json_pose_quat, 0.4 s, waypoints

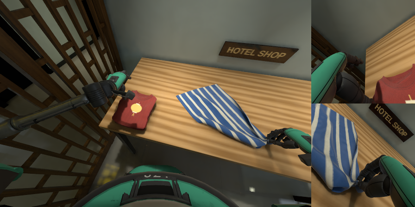R 262 -522 851, 17 -2 -98, 97 -16 17, 0, tips 15 45 123, 22 57 125, 4 54 125, -13 51 122, -28 53 109. L 505 149 944, 41 -5 -91, -90 13 -41, 96, tips 16 12 123, 21 -102 125, 4 -106 126, -13 -107 122, -28 -104 102. Base. Head 0 48. Camera 117 0 1323, 60 0 -80, 0 -100 0
{"right": {"position": [0.262, -0.522, 0.851], "rotation": [0.065, 0.759, 0.645, 0.058], "gripper": 0.000, "thumb": [0.015, 0.045, 0.123], "index": [0.022, 0.057, 0.125], "middle": [0.004, 0.054, 0.125], "ring": [-0.013, 0.051, 0.122], "little": [-0.028, 0.053, 0.109]}, "left": {"position": [0.505, 0.149, 0.944], "rotation": [0.142, -0.641, 0.738, -0.156], "gripper": 0.096, "thumb": [0.016, 0.012, 0.123], "index": [0.021, -0.102, 0.125], "middle": [0.004, -0.106, 0.126], "ring": [-0.013, -0.107, 0.122], "little": [-0.028, -0.104, 0.102]}, "base": [0.000, 0.000, 0.000], "head": [0.001, 0.839]}

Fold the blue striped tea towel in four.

{"right": {"position": [0.259, -0.522, 0.850], "rotation": [0.064, 0.761, 0.644, 0.056], "thumb": [0.018, 0.070, 0.110], "index": [0.020, 0.041, 0.118], "middle": [0.005, 0.047, 0.121]}, "left": {"thumb": [0.015, 0.012, 0.123], "index": [0.021, -0.105, 0.125], "ring": [-0.012, -0.107, 0.121], "little": [-0.028, -0.104, 0.103]}}
